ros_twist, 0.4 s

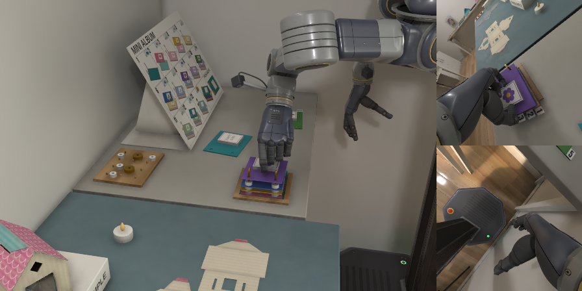R 102 -169 762, -65 4 -76, 76 7 -64, 96, tips 15 -12 123, 21 106 124, 4 106 125, -13 107 122, -28 104 102. L 369 267 836, 0 0 -100, -1 -100 0, 28, tips 15 -18 106, 16 -78 108, 6 -45 63, -10 -42 56, -22 -42 51. Base. Camera 273 1249 1401, 19 -87 -46, -98 -21 0

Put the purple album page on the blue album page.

right_twist: {linear: {x: 0.000, y: 0.000, z: 0.000}, angular: {x: 0.00, y: 0.00, z: 0.00}}
right_gripper: {position: 0.096}
right_thumb: {thumb_x: 0.000, thumb_y: 0.000, thumb_z: 0.000}
right_index: {index_x: 0.000, index_y: 0.000, index_z: 0.000}
right_middle: {middle_x: 0.000, middle_y: 0.000, middle_z: 0.000}
right_ring: {ring_x: 0.000, ring_y: 0.000, ring_z: 0.000}
right_little: {little_x: 0.000, little_y: 0.000, little_z: 0.000}
left_twist: {linear: {x: 0.000, y: 0.000, z: 0.006}, angular: {x: 0.00, y: 0.00, z: 0.00}}
left_gripper: {position: 0.032}
left_thumb: {thumb_x: -0.002, thumb_y: 0.023, thumb_z: 0.007}
left_index: {index_x: -0.004, index_y: -0.029, index_z: 0.011}
left_middle: {middle_x: 0.000, middle_y: 0.000, middle_z: 0.000}
left_ring: {ring_x: 0.000, ring_y: 0.003, ring_z: 0.000}
left_little: {little_x: 0.000, little_y: 0.000, little_z: 0.000}
cmd_vel: {linear: {x: 0.000, y: 0.000}, angular: {z: 0.000}}
